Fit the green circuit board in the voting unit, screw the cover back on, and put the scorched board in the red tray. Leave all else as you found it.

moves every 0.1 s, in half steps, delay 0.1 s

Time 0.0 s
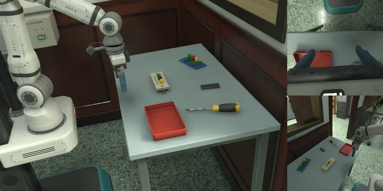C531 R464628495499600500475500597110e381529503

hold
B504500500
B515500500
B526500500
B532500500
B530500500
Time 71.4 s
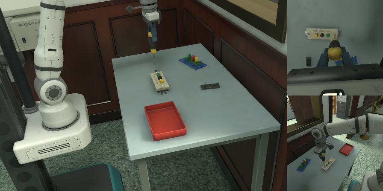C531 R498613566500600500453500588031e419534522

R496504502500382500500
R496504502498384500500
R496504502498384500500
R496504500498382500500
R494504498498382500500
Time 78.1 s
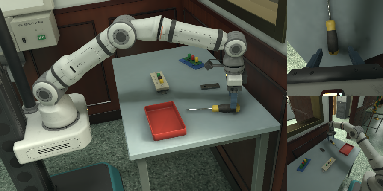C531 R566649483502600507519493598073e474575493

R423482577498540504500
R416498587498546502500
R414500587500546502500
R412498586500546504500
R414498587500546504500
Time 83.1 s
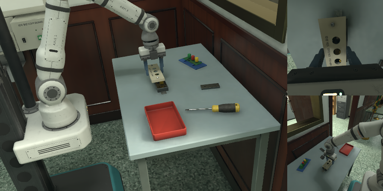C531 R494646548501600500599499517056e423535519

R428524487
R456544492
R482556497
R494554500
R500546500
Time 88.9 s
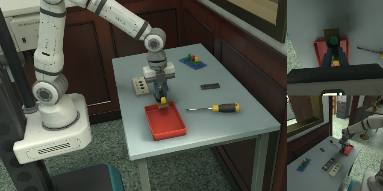C531 R501645489500600501599499517017e425535502

R500516440
R501528472
R500522492
R500506498498500500500
hold
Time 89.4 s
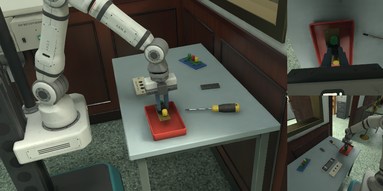C531 R501649478500600501599500517017e428537497

hold
hold
hold
R503514486
R505526474
R505532474
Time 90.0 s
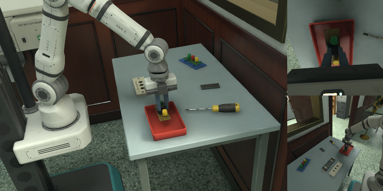C531 R501650477500600500599500517017e429537496

R503530484
R500530494
R500524498
R498514500
hold
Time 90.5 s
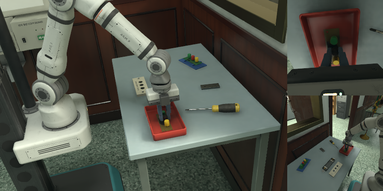C531 R502658473500600501599500517017e434540493

hold
R500500500
hold
hold
hold
R500500500500500500517
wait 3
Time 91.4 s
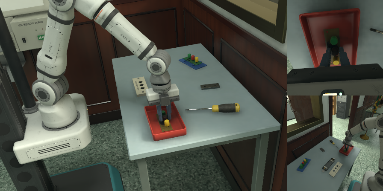C531 R502658473500600501599500517026e434540493

hold
hold
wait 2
R500472500
R502444504
R511434532500498500500
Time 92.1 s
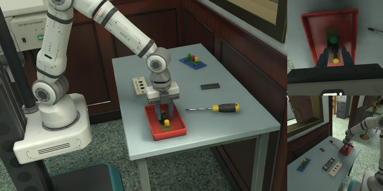C531 R502654473500600500599500517034e433539494

R523446565500494502500
R534468593500492502500
R537488610500492500500
R541500616500492500500
R541500618502492500500
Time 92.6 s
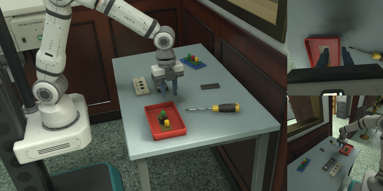C531 R511644498500600500597501523034e432538504

R541500618502490500500
R541500618502490498500
R543502618502492498500
R543500616502492500500
R541500616500490500500
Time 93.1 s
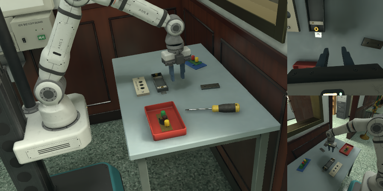C531 R521644527500600500595500530034e439542513

R541500618500490500500
R541500618502492500500
R541502616502492498500
R541502616502490498500
R541500616500490500500
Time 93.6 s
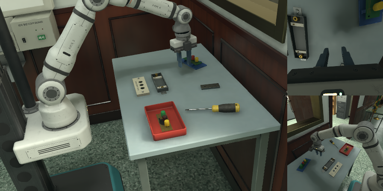C531 R532644558500600500592500538034e450551527

R543500616500492500500
R541500616502492498500
R537500610502492498500
R534504595502492500500
R523516563
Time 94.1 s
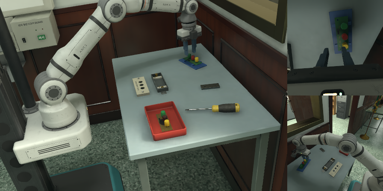C531 R543644589500600500589500546034e462568543

R511526530500498500500
R504518510
hold
hold
hold
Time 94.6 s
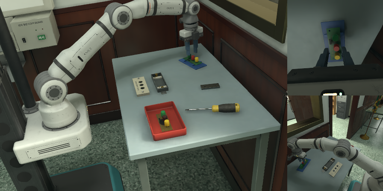C531 R545648596499600500588500547034e466578549

hold
R504514498500498498500
R508530500
R506534500
R502526500
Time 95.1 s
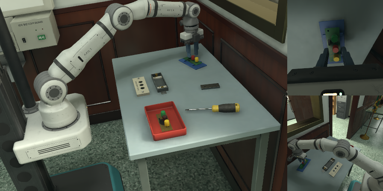C531 R546652596500600500588500548034e467579549

R498514498
hold
R500500500
hold
R500500500500500500480
hold
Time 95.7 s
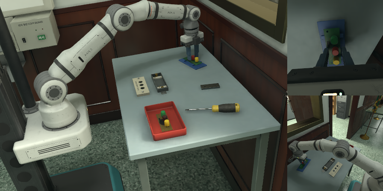C531 R546655595500600500588500548034e467580550

hold
hold
hold
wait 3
R498466498
R490438492
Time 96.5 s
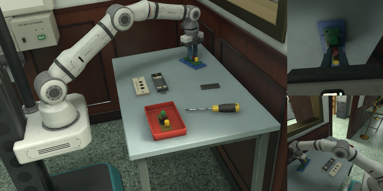C531 R546655595500600500588500548017e467580550

R462442462502508500500
R433470431500516500500
R416486410500518500500
R412494408500518502500
R412498408500520502500
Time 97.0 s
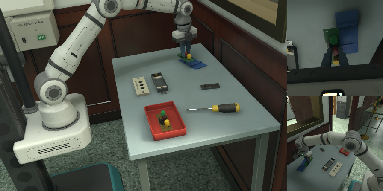C531 R534645583501600501592499540017e455560540

R412500406500520502500
R410500406500520502500
R412502408498518502500
R421510421498516500500
R439522437500514500500
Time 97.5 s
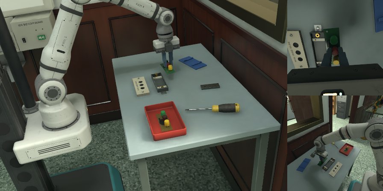C531 R510645558500600501597499523017e436541525

R466536463500508502500
R489540488
R500528500
hold
hold
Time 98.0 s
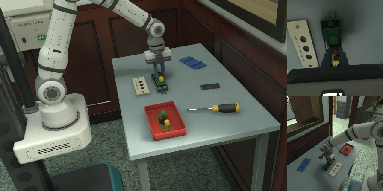C531 R502653549500600501599500516017e432539522

R500500500
hold
R500504500
R500508500498500500500
R498510500
R498510500
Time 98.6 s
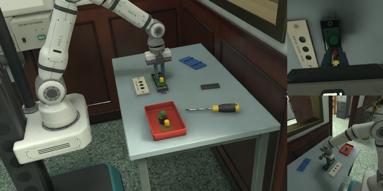C531 R502654549500600500599500516017e433539522

R500510500
R500510500
R500506500
R500500500
hold
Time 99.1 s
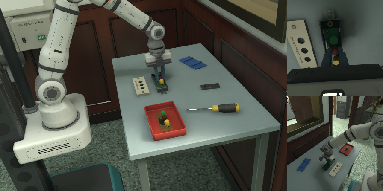C531 R501656549500600500599500516017e434540523

hold
hold
hold
hold
R500500500500500500515
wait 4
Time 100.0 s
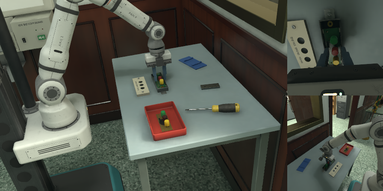C531 R501656549500600500599500516032e434540523

hold
R500474500500502500540
R496448500500502500540
R470440497500500500533
R442450492
R416470489
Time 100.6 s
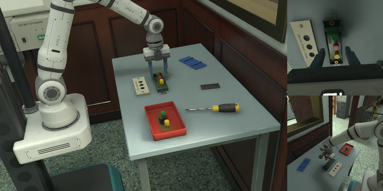C531 R499648549500600500599500516059e428537521

R404494486502500500500
R420522489
R446542494
R476546499
R492538500
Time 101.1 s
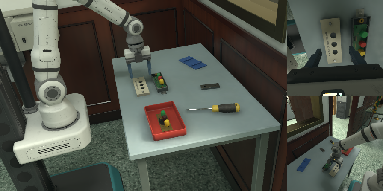C531 R479649546501600501599499516074e413532516

R500522498
hold
hold
hold
R498516500500498500500
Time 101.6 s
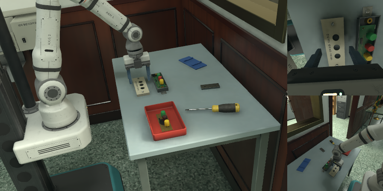C531 R478654545500600501599500516074e416533517

R498530500
R500534500
R500526500498500500500
R500516500
hold
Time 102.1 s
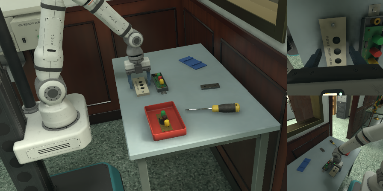C531 R478661545500600500599500517074e420534519

hold
hold
R500500500500500500478
hold
hold
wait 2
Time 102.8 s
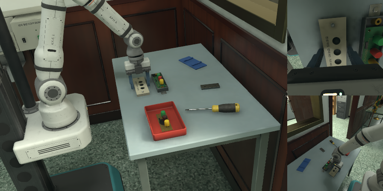C531 R478661545500600500599500517057e421534520

hold
hold
R500500500500500500495
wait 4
R500470500
R502442500
R510424500
R530426505
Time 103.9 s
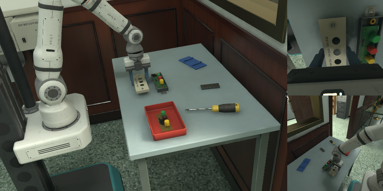C531 R478655545500600500599500517056e416533518

R564452511
R593484516
R593514516
R570530511
R536538505
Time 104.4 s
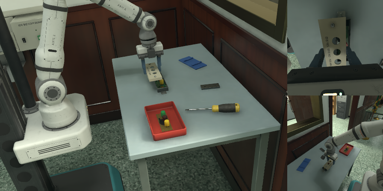C531 R495646549499600500599501517056e424536520

R512538502
R500524500
hold
hold
hold
